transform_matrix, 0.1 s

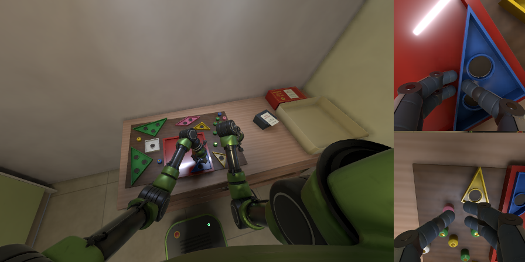R 457 -320 132, -1 0 -100, -9 100 0, 12, tips 0 -15 145, 12 14 147, -12 14 147. L 474 -130 37, 0 -1 -100, -74 -67 0, 6, tips 0 11 144, 12 -12 146, -12 -12 146. Base. Camera 105 -20 868, 58 -15 -80, -25 -97 0
right matrix: -0.996 -0.087 -0.005 0.457 -0.087 0.996 0.000 -0.320 0.005 0.000 -1.000 0.132; gripper: 0.012; thumb: 0.000 -0.015 0.145; index: 0.012 0.014 0.147; middle: -0.012 0.014 0.147
left matrix: 0.674 -0.739 0.003 0.474 -0.739 -0.674 -0.006 -0.130 0.007 0.002 -1.000 0.037; gripper: 0.006; thumb: 0.000 0.011 0.144; index: 0.012 -0.012 0.146; middle: -0.012 -0.012 0.146
base: 0.000 0.000 0.000

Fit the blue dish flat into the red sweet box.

left matrix: 0.674 -0.739 0.003 0.474 -0.739 -0.674 -0.006 -0.131 0.007 0.002 -1.000 0.052; gripper: 0.009; thumb: 0.000 0.014 0.145
